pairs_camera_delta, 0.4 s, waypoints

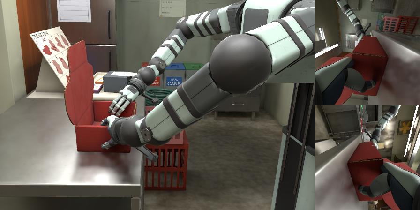R -139 33 1058, -60 80 -7, 0 -8 -100, 21, tips 12 23 104, 17 56 105, 3 56 105, -11 57 102. L -142 100 852, -61 58 54, -1 67 -74, 14, tips 12 -25 104, 17 -51 104, 3 -53 104, -11 -56 102. Base. Camera 1244, 2 -95 -31

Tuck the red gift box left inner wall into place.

R: position x=-2 y=+2 z=+1 rotation rx=+5.9 ry=-0.2 rz=+0.3 grip=+10 thumb thumb_x=+0 thumb_y=-5 thumb_z=+0 index index_x=+0 index_y=+6 index_z=+0 middle middle_x=+0 middle_y=+5 middle_z=+0 ring ring_x=+0 ring_y=+5 ring_z=+0 | L: position x=-2 y=+2 z=-1 rotation rx=-6.7 ry=+0.4 rz=+0.3 grip=+17 thumb thumb_x=+1 thumb_y=+7 thumb_z=+1 index index_x=+1 index_y=-14 index_z=+1 middle middle_x=+0 middle_y=-7 middle_z=+1 ring ring_x=+0 ring_y=-5 ring_z=+0 | base forward=+0 left=+0 turn_left=+0.0
